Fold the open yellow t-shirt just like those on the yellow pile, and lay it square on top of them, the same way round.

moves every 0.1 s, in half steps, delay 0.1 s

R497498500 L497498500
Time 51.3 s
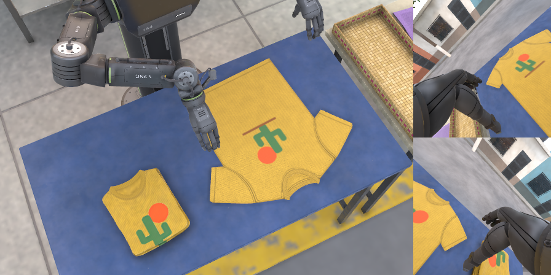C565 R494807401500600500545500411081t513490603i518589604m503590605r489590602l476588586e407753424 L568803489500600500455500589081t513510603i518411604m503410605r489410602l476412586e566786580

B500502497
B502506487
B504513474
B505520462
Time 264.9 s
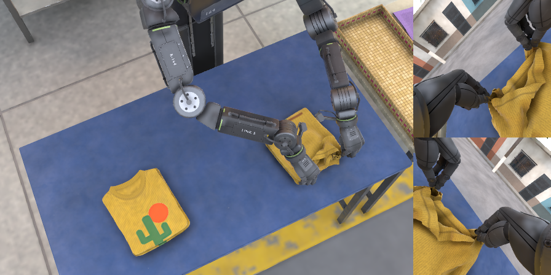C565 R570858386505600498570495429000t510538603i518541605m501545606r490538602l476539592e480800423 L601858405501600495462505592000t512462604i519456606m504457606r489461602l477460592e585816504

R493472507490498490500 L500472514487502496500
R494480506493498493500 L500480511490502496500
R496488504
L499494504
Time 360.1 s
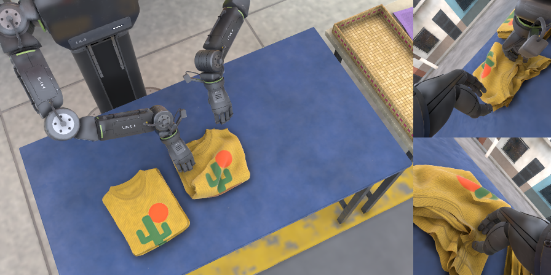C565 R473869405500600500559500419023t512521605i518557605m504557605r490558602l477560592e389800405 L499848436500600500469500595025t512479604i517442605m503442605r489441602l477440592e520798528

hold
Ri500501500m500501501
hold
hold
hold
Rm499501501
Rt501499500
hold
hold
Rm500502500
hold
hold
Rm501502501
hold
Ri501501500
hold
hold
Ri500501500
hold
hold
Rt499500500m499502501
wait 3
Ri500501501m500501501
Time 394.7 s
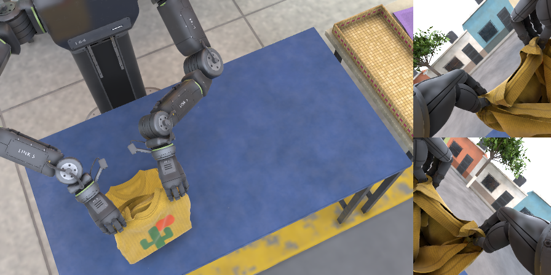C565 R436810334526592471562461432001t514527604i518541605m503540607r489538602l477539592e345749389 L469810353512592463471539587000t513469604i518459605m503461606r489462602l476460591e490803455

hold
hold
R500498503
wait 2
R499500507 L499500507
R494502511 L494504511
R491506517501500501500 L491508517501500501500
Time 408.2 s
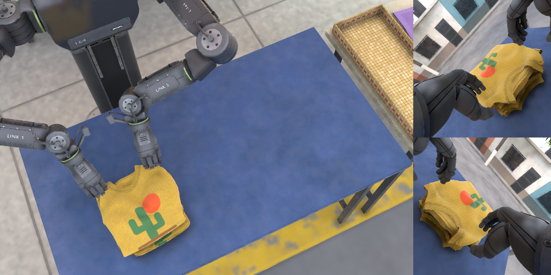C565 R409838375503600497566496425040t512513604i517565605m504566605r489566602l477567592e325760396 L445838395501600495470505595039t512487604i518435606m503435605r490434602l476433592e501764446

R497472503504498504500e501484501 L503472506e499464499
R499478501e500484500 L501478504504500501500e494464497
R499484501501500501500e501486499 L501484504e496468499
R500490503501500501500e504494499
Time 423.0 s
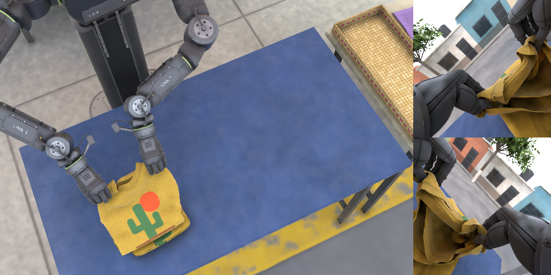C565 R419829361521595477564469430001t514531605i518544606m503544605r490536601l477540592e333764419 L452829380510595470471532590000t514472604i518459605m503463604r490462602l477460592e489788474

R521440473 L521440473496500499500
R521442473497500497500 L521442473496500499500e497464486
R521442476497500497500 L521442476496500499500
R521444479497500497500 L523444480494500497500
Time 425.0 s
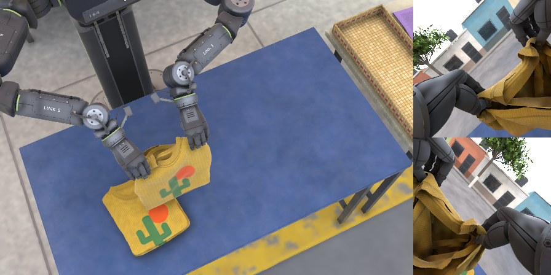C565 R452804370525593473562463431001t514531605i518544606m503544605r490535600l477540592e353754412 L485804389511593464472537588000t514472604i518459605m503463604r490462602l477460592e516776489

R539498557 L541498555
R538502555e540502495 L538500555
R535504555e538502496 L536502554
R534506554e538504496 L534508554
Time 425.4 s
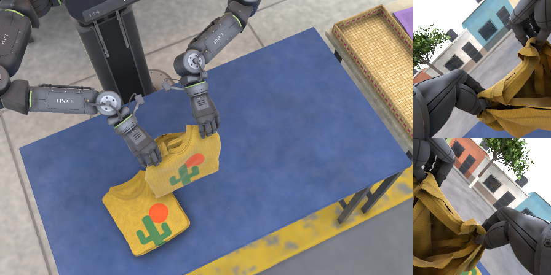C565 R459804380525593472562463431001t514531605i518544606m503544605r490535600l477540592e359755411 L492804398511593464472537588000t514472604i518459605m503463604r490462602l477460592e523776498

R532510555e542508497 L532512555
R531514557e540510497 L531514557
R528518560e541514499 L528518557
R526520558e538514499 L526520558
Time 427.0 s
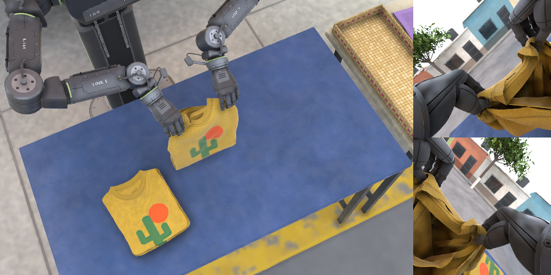C565 R472813406525593473562463431001t514531605i518544606m503544605r490535600l477540592e377762410 L505813425511593464471537588000t514472604i518459605m503463604r490462602l477460592e534778526

R496498501 L496498501
hold
R496500499
R497500500
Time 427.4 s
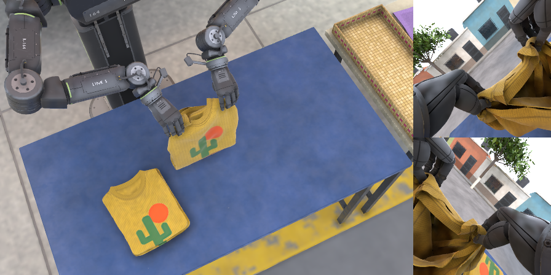C565 R472813406525593473562463431001t514531605i518544606m503544605r490535600l477540592e376762410 L505813425511593464471537588000t514472604i518459605m503463604r490462602l477460592e533778526

hold
hold
hold
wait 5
Re490534501
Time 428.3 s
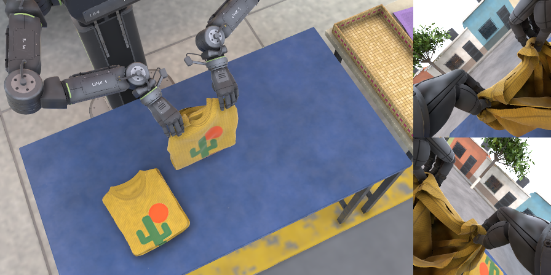C565 R472813406525593473562463431001t514531605i518544606m503544605r490535600l477540592e376762410 L505813425511593464471537588000t514472604i518459605m503463604r490462602l477460592e533779526

Re484576507
Re479612515
Re480626525
Re487628535
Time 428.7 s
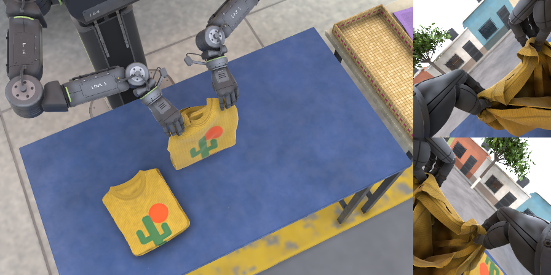C565 R472813406525593473563463431001t514531605i518544606m503544605r490535600l477540592e374772411 L505813425511593464471537588000t514472604i518459605m503463604r490462602l477460592e533778526

Re495628547
Re504626558
Re512624569
Re522618579
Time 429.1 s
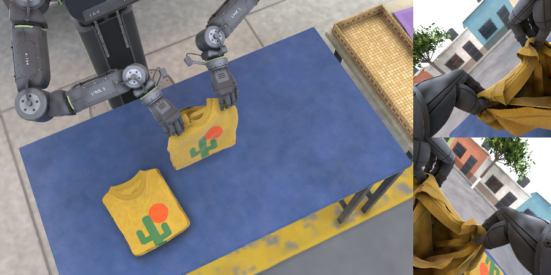C565 R472813406525593473563463431001t514531605i518544606m503544605r490535600l477540592e373793418 L505813425511593464471537588000t514472604i518459605m503463604r490462602l477460592e533778526

Re532612589
Re540604601
Re547592605
R494504503 L496502504
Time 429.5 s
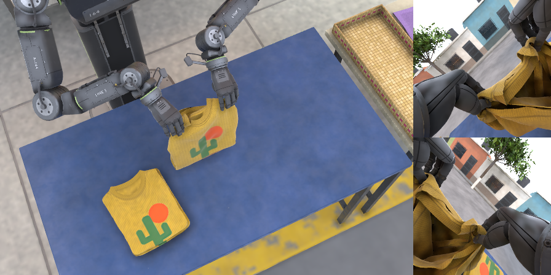C565 R472813406525593473563463431001t514531605i518544606m502544605r491535600l477540592e377812432 L505813425511593464471537588000t514472604i518459605m503463604r490462602l477460592e533778526

R494508506 L494508506
R493516510 L493516510
R491522514500500500500 L490522513
R489528520 L486528520503500500500
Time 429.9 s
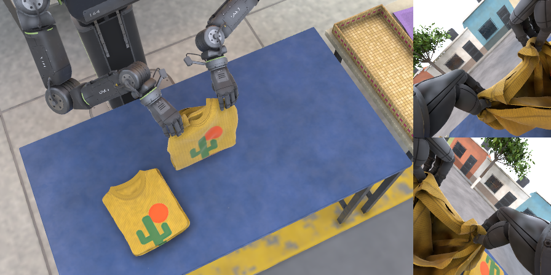C565 R472814406525593473562463431001t514531605i518544606m502544605r491535600l477540592e381820442 L505815425511593464471537588000t514472604i518459605m503463604r490462602l477460592e533779526

R484532524501500501500e486520525 L484532524e499508507
R483534528e484522532 L483534528
R481532530501500501500 L481534530501500501500
R480530531501500501500 L480530531501500501500
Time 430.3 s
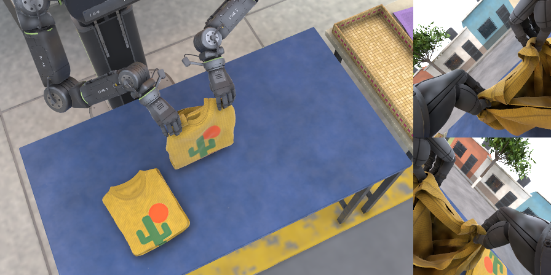C565 R470820410524593473563464431001t514531605i518544606m502544605r491535600l477540592e378823446 L503820429511593465471537589000t514472604i518459605m503463604r490462602l477460592e533781528

R479528532 L479528532503500500500
R477526534501500501500 L476526535503500500500
R477524537501500501500 L476524538503500500500
R476524538503500503500 L476524538
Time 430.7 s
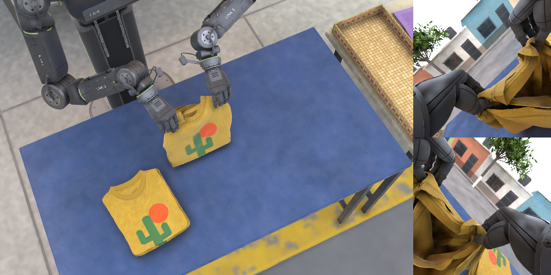C565 R467825415524594474563465431001t514531605i518544606m503544605r491535600l477540592e374826451 L500825434511594466471535589000t514472604i518459605m503463604r490462602l477460592e533783531

R477524539 L477524537503500500500
R476526538503500503500 L477526537504500501500
R477526537 L477526537
R477526537503500503500 L477524537504500501500
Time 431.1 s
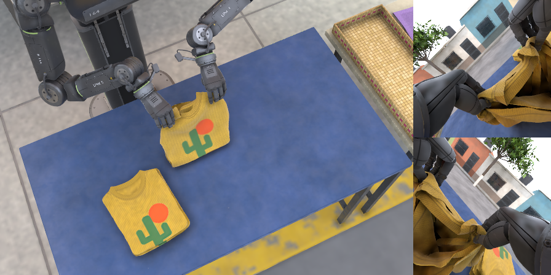C565 R463829422522594475563467430001t514531605i518544606m503544605r491535600l477540592e370829455 L496830440511594468471534590000t514472604i518459605m503463604r490462602l477460592e532785534

R477524537503500503500 L477524537
R477526537 L477524537504500501500
R479526535503500503500 L476526535
R479526535503500503500 L476526535504500501500e497508508
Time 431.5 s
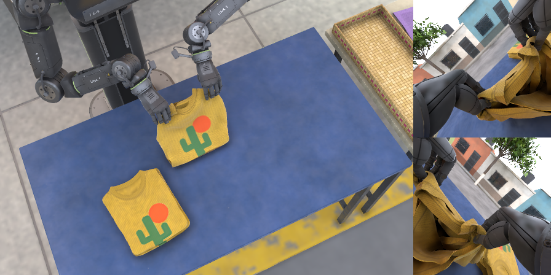C565 R459834428521595477564469430001t514531605i518544606m503544605r491535600l477540592e366830459 L492834447510595470471532590000t514472604i518459605m503463604r490462602l477460592e532788537

R479528535503500503500 L476528535
R479528535503500503500 L479528535504500501500
R477528534503500503500e478512547 L479528535504500501500
R477530534503500503500e483514562 L480530534504500501500
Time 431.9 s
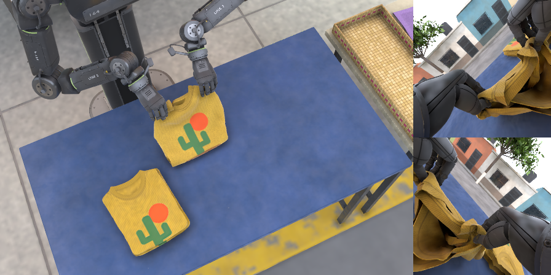C565 R456839434520596478564471429001t514531605i518544606m503544605r491535600l477540592e362832464 L489839453509595471471530591000t514472604i518459605m503463604r490462602l477460592e531789539

R479532532503500503500e485514571 L480530531504500501500
R481534530503500503500e484508558 L481534530504500501500
R483536528503500503500 L481536527504500501500
R483538525504500504500 L483538525504500501500
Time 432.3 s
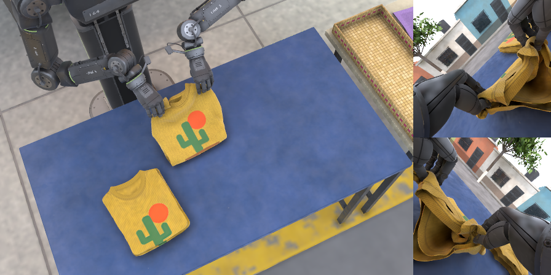C565 R453844439518596480565473429001t514531605i518544606m503544605r491535600l477540592e359834474 L486844458508596474470528591000t514472604i518459605m503463604r490462602l477460592e530792541

R484540524 L484540524504500501500
R486540523504500501500 L486542523504500501500
R487542521503500503500 L484542521504500501500
R487544518503500503500 L487542518504500501500
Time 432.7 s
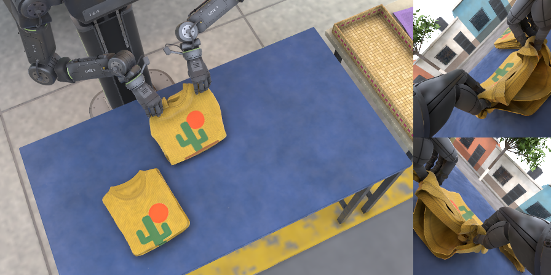C565 R450851443516597482565476428001t514531605i518544606m503544605r491535600l477540592e355834479 L483852462507597476470525592000t514472604i518459605m503463604r490462602l477460592e528794543

R489544517 L487544518
R490544515504500501500 L490544515503500500500
R491544514 L491544514503500500500e490516496
R491542511 L493540510503500500500e493514493
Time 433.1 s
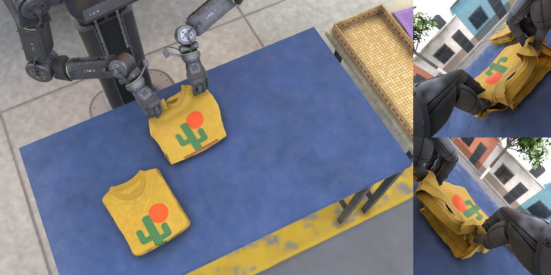C565 R449859446515597483566478428001t514531605i518544606m503544605r491535600l477540592e353834482 L482859465507597478470523593000t514472604i518459605m503463604r490462602l477460592e526798544

R494538508501500501500 L493536507504500501500e493512493
R494530506 L494528506e493510496
R497520503501500501500 L496522504
R497512503
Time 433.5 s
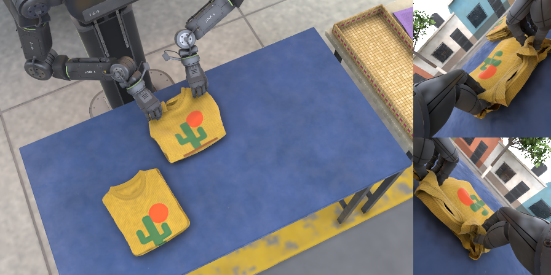C565 R448865448514598484566479428001t514531605i518544606m503544605r491535600l477540592e351834483 L481866467506598480470521593000t514472604i518459605m503463604r490462602l477460592e525800543

L499506501
hold
hold
hold
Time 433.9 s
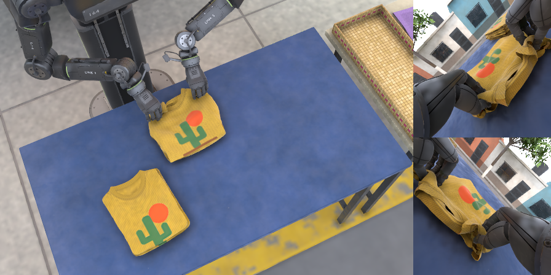C565 R448867448514598485566480428001t514531605i518544606m503544605r491535600l477540592e351834483 L481868467506598480470521593000t514472604i518459605m503463604r490462602l477460592e525801543

R496500501t505541475i497475487m502490494r500501500l500502500 L497498503t505461477i496523487m501508494r500498501l499499500
Rt501523489i499491496m501501498r499511502l498508501 Lt502477490i499507496m500496499r499489502l498490501
R496500504t498496499i500510500m499514500r497526504l498521501 L497498506t499502499i500485501m500481501r499481501l498480501
R494500506t497483500i499518500m499518500r499526502l500522500 L497500506t498515501i500478500m500478501r500477500l501476500
R494500506t498480500i499520499m498517500r501520500 L496500507t498518501i499479499m500481500l503487499
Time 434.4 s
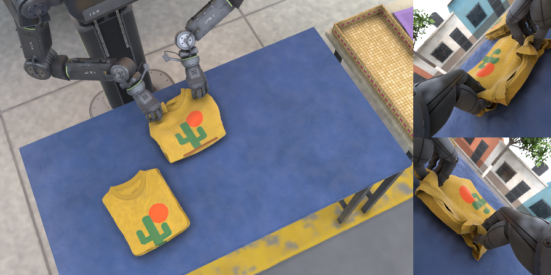C565 R448867448514598485566480428004t514532604i518547607m504549605r489545602l475548593e351833484 L480867467506598480470521593002t514469603i519455606m503456605r489453603l475451593e525801543

R494500506i500514498m499510500r501509499l501508499 L496500507t499514501m500487500r501491499l502492499
R494500506501500501500t500494500i500505499m499504500l501504499 L496500507t500505500i499496500m500494500l501496499
R496500507t500499500i501500500m501500500 L496500507
R494500506t500501500i500499500m500499500 L494500506503500500500t500499500r500499500
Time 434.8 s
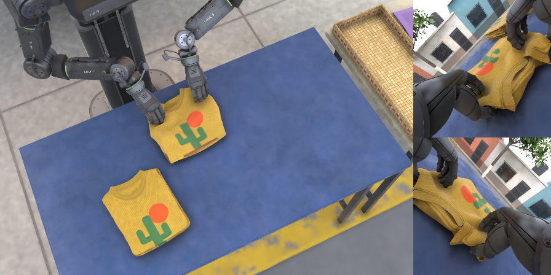C565 R447867449514598485566480428040t512513604i518566605m503565605r490565602l476565592e350833484 L480868468506598480470521593038t512486604i518435605m503436605r490436602l477435592e525801543

R494500506i500499500 L496500504
R494500506 L496498504
R494500506 L496498507
R494498506
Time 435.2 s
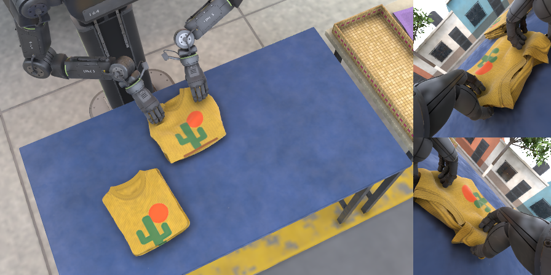C565 R446867450513598486566481427038t512514604i518564605m503564605r489565602l477566592e350833485 L480868469506598481470520593037t512485604i517436606m503436605r490435602l477433592e524801544

R494498506 L496500507
L496500507
R496500504
R494500506501500501500 L494500506
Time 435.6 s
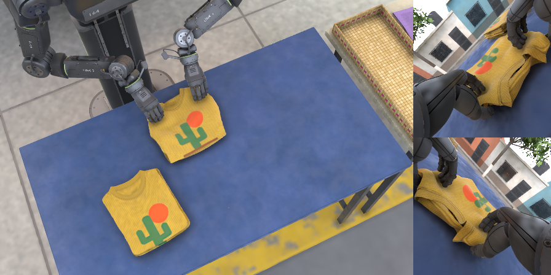C565 R446867451513598486566481428038t512514604i518564605m503564605r489565602l477566592e349833485 L479868470506598481470520593037t512485604i517436606m503436605r490435602l477433592e524801544

R496500507 L496500504
L496498504
R497498503 L497498503
hold
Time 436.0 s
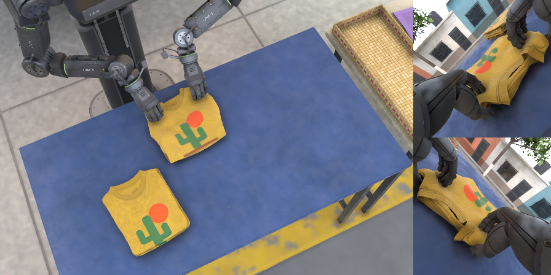C565 R445867452512598486566482427038t512514604i518564605m503564605r489565602l477566591e349833486 L479868471506598481470519593037t512485604i517436606m503436605r490435602l477433592e524801545

hold
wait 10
R497498503501500501500t500504500i500496500m500496500r500496500l500495500 L499494501503500500500t500496500i500504500m500504500r500504500l500504500
R494494503t500505500i500495500m500495500r500495500l500494500 L499492504504500501500t500495500i500505500m500505500r500505500l500505500
R493492504503500503500t500505500m500495500r500494500l500494500 L499488504506500503500t500495500i500506500m500505500r500505500l500505500
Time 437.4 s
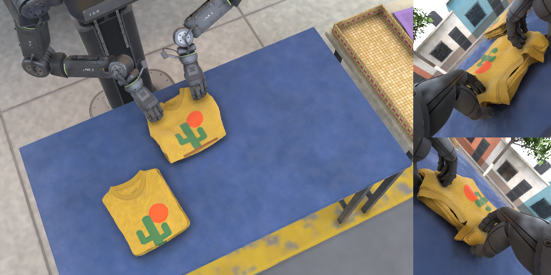C565 R445867452512598486566482427036t512515604i518564605m503563605r489564602l477565592e349833486 L479868471506598482470519593036t512485604i517436606m503437605r490436602l477434592e524801545

R493492504504500504500t500504500i500495500m500495500r500494500l500495500 L499488504506500503500t500496500i500506500m500505500r500505500l500505500
Rt500504500i500496500m500495500r500494500l500495500 Lt500496500i500506500m500505500r500505500l500505500
Rt500504500i500495500m500495500r500494500l500495500 L499494501t500496500i500506500m500505500r500505500l500505500
Rt500504500i500495500m500495500r500494500l500495500 Lt500496500i500506500m500505500r500505500l500505500
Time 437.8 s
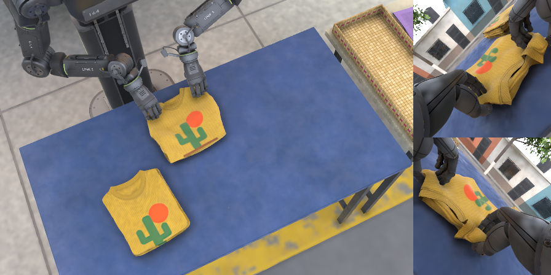C565 R444866452510599488567485427025t513520604i518557605m503557605r489557602l476558592e349833485 L479866471505599485470516594023t512479605i517444606m503443605r490443602l477441592e525800545

R499498501t500504500i500495500m500495500r500494500l500495500 Lt500496500i500506500m500505500r500505500l500505500
Rt500504500i500495500m500494500r500494500l500495500 L496498501501500499500t500496500i500506500m500505500r500505500l500505500
R497498503t500505500i500495500m500494500r500494500l501495500 Lt500495500i500507500m500505500r500505500l500505500
R497498503501500501500t500505500i500495500m500494500r500494499l501495500 Lt500495500i500507500m500505500r500505500l500505500
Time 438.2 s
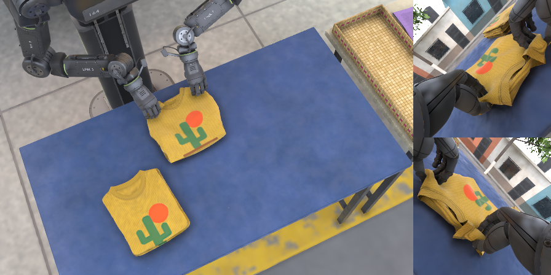C565 R444866452510599489567485427014t513525605i518552605m503551606r489550603l476551592e349833485 L479866471505599485470515594012t513475605i517451606m503449605r490449602l477447592e525799545

Rt500505500i500495500m500494500r500494499l500495500 L499498501t500495500i500507499m500505500r500505500l500505500
Rt500505500i500495500m500494499r500494500l500495500 L499498501501500501500t500495500i500507498m500505500r500506500l500505500
R497498500t500506500i500495500m501493499r500495500l500495500 Lt500494500m500505500r500506500l500505500
Rt500507499i500494499m501493499r500495500l500495500 Lt500492499m500506499r500506500l500505500
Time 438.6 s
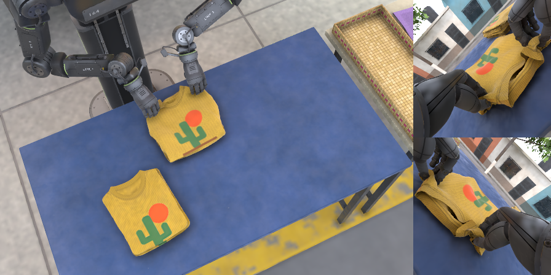C565 R444866452509599489567486427004t513529605i518546606m503545606r489543602l477545592e350833485 L479866471505599486470515594003t513471605i518457606m503455606r490455603l477453592e525799544

Rt500508499i500493498 Lt500497499m500507499r500505499l500505500
Rt501512496m500495497 Lt502479492i499512495m501506497l500504500
Rt503530487i498485493m501491494 Lt505463481i497520490m501510494
Rt506543474i497476488m501486491 Lt507453469i495526485m501513491
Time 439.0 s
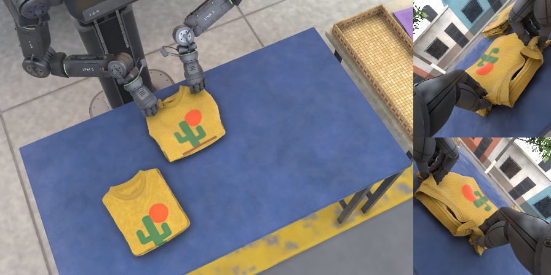C565 R444866452509599489567486427002t513529606i518544606m503543607r489539603l476540592e350833485 L479866471504599486470514594000t513471606i519458606m503458606r489461602l477459592e525799544

Rt507545469i496474485m501483490 Li493524486
R499498501 Li494526485
hold
Li495527484
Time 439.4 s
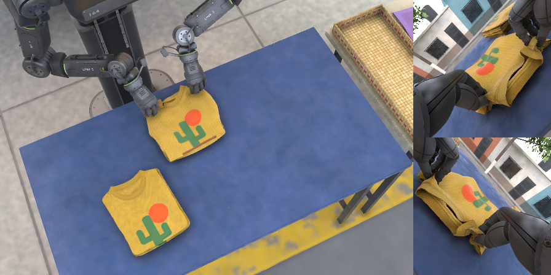C565 R444866452509599489567486427000t513531605i518544606m504545607r489539603l476540592e350833485 L479866471504599486470514594000t512468605i519458606m504458606r489462602l477460592e525799544

R499498501 L499496501
R499494501 L499492501
R499488499e501500490 L499486501
R499480499 L499480499
R500472497 L500474497
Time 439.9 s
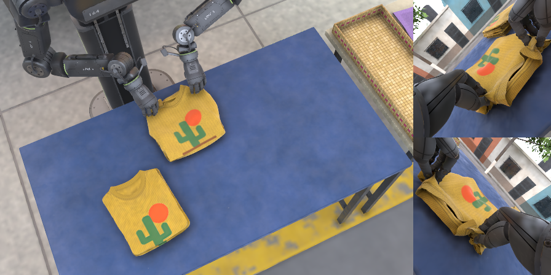C565 R444865452509599489567486427000t513532605i518544606m504545607r489539603l476540592e350833485 L479865472504599487470514594000t512468605i519458606m504458606r489462602l477460592e526799544

R501464496 L501466496
R503458494 L503460494
R503456492e521506507 L504456493e511480492
R504458490e525506517 L503458492
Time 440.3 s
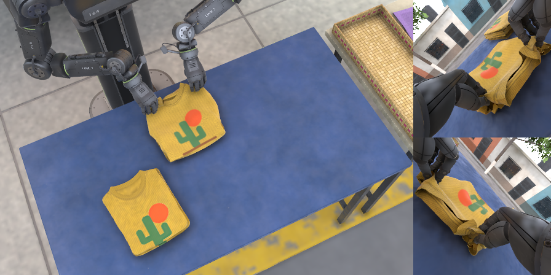C565 R445860451509599489567486427000t513532605i518544606m504545607r489538603l476540592e351833483 L479860471504599486470514594000t512467605i519458606m504458606r489462602l477460592e527797545

R504462490e524506516 L503462492
R503468492 L503468492
R503474494 L501476493
R501482496 L500482494
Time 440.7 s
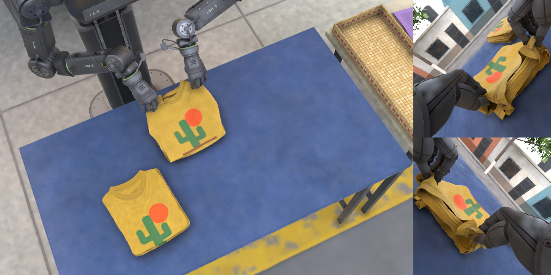C565 R446853450509599489567486427000t513532605i518544606m504545607r489538603l476540592e355834485 L480853469504599487470514594000t512467605i519458606m504458606r489462602l477460592e529794543

R500490497 L500490497
hold
hold
hold
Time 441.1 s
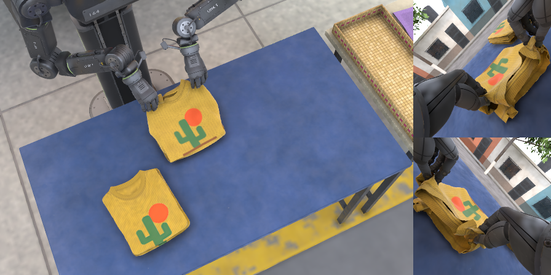C565 R446851449509599489567486427000t513532605i518544606m504545607r489538603l476540592e356835485 L481851468504599487470514594000t512467605i519458606m504458606r489462602l477460592e529793543

R499504504503500500500t506542472i497475486m501484490r500501500 L497506503
R500512506504500501500t503529485i498486493m500492494r500507501l499506501 L496512504
R500516508t501504497i499504499m500508499r499515500l499514501 L494518506
R501518510503500503500t500489499i499514499m500512499r499521501l500520500 L494520506
R500518511503500503500t499486500i497516499m501513498r500514499l501514500 L496520507
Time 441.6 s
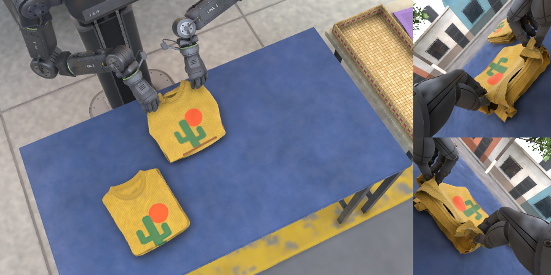C565 R446853450508599491567488427001t513533605i520545606m503548607r489545603l476546593e356835485 L480853469504599486470514594000t512467605i519458606m504458606r489462602l477460592e529794543

R501518510503500503500t499485500i498513499r501508499l501507499 L496520507
R500514508503500503500t500493500i499505500m500504499l501503499 L494518506
R497510506503500503500t500499500i500500501 L494516506
R496506504503500503500m500499501 L496514504
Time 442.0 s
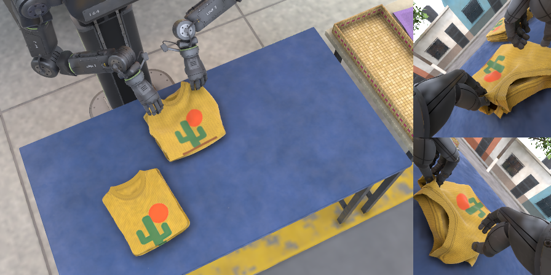C565 R447856451507600493567490426029t512519604i517561605m504560605r489559602l476560592e357835486 L480856470504599487470514594000t512467605i519458606m504458606r489462602l477460592e528795544

R496506504503500503500 L497514503
R496504504503500503500m500499500 L497514503
R496504504503500503500 L496514504
R496504504503500503500 L496514504
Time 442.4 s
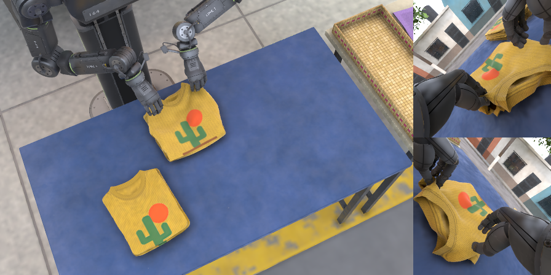C565 R446857452505600494567493426027t512520604i517559606m503559606r489559602l477561591e357835487 L480859470504599486470514594000t512467605i519458606m504458606r489462602l477460592e527797544

R496506504504500504500 L496514504
R496506504 L496514504
R494506503504500501500 L496514504
hold
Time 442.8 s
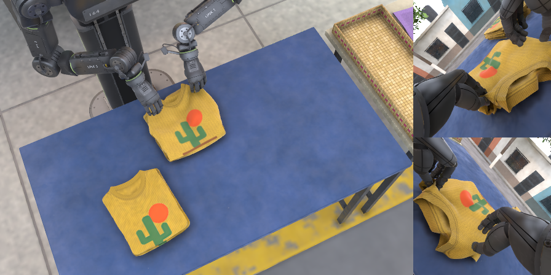C565 R446858453503600496567496426027t512520604i517559606m503559605r489559602l477561591e357835487 L479862471504599486470514594000t512467605i519458606m504458606r489462602l477460592e526798544

R496500501501500501500
hold
hold
hold
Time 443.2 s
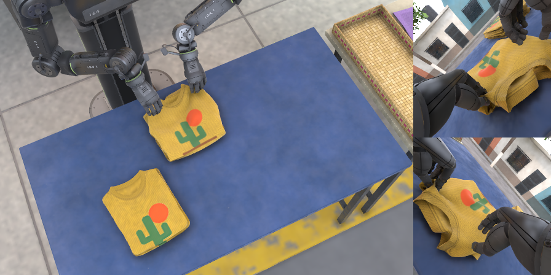C565 R446858453502600498567497426027t512520604i517559606m503559605r489559602l477561591e357835487 L479863471504599486470514594000t512467605i519458606m504458606r489462602l477460592e526798544

R496502504t500497500i500502499m500503500r500503500l500503500
R494504508499500499500
R491506514497500497500
R489508520496500496500
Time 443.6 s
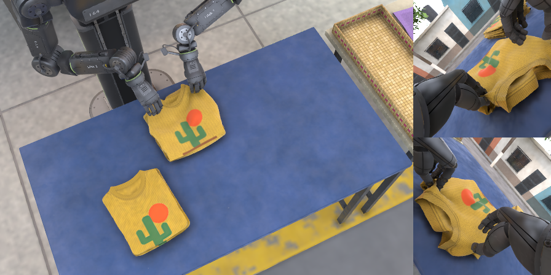C565 R445859454502600497567497426031t512517604i517561605m503561605r489562602l477564591e357835487 L479863471504599486470514594000t512467605i519458606m504458606r489462602l477460592e526798544

R487514521496500496500
R486518523496500496500e477494531
R489522520496500496500e479492538
R489524517494500494500e481492541
